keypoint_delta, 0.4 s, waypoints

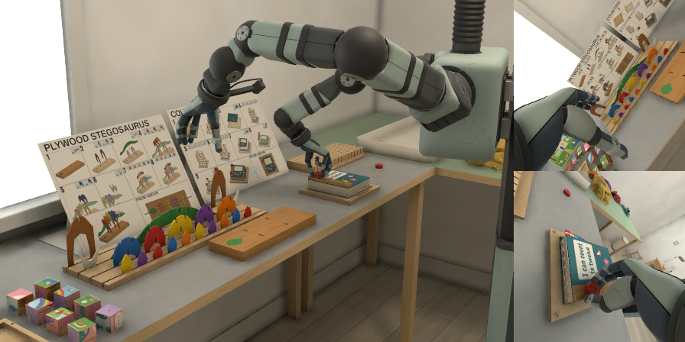R 185 624 2000, 2 100 -1, 100 -2 6, 18, tips 12 23 105, 20 54 105, 5 54 105, -8 36 47. L -113 369 1390, 0 100 -1, 68 -1 -73, 81, tips 13 10 103, 18 -89 104, 3 -89 105, -11 -90 102. Base. Camera 694, 0 30 96, 100 0 0

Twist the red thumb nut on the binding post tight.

R500498501495501492502501508t500499500i500501500m500501500r500500500 L500500500500500500500500500 B500500500
